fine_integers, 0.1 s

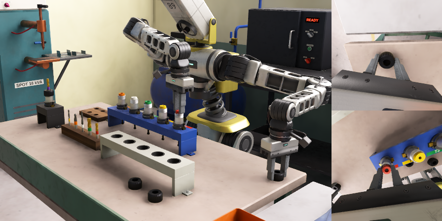R 307 174 157, 0 0 -100, -13 -99 0, 24. L 229 553 15, 0 0 -100, 98 -21 0, 41. Base. Camera 1236 1234 561, -61 -74 -28, -77 63 0
30658,17430,15736,31332,-1985,11,2370,22850,55258,1503,24389,19730,-3,4122,0,0,0

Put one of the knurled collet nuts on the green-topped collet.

30656,17429,15736,31339,-1986,29,3970,22913,55180,2203,24368,19754,-33,3119,-4,0,0
